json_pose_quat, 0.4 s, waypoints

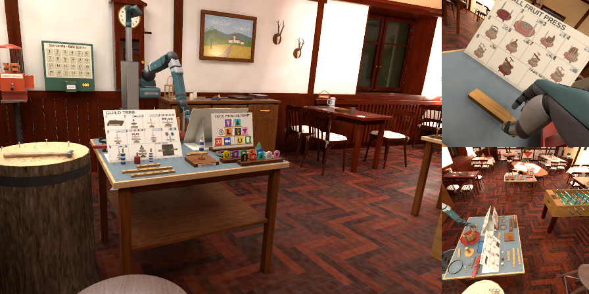R 267 -537 819, 22 1 -98, 4 -100 0, 19, tips 15 23 125, 15 70 126, 6 44 74. Base. Camera -639 -2695 1311, 45 86 -25, 89 -45 5
{"arm": {"position": [0.267, -0.537, 0.819], "rotation": [0.004, -0.994, -0.019, -0.111], "gripper": 0.019, "thumb": [0.015, 0.023, 0.125], "index": [0.015, 0.070, 0.126], "middle": [0.006, 0.044, 0.074]}, "base": [0.000, 0.000, 0.000]}

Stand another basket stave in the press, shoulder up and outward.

{"arm": {"position": [0.268, -0.539, 0.819], "rotation": [0.002, -0.994, -0.017, -0.110], "thumb": [0.015, 0.024, 0.125], "middle": [0.006, 0.044, 0.075]}}
